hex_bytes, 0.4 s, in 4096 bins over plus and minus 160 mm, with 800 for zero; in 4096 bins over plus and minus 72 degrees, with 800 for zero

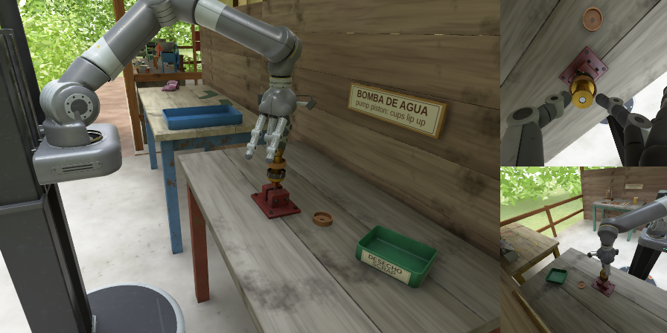R 84 317 871, 0 100 0, -47 0 -89, 40, tips 0 -33 176, 30 125 157, 0 31 179, -30 125 157. Camera 1334, 0 40 92, 100 -1 0

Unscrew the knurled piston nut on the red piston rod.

7EE7FD806805800D4FBB4800800800800800800800800800800800800
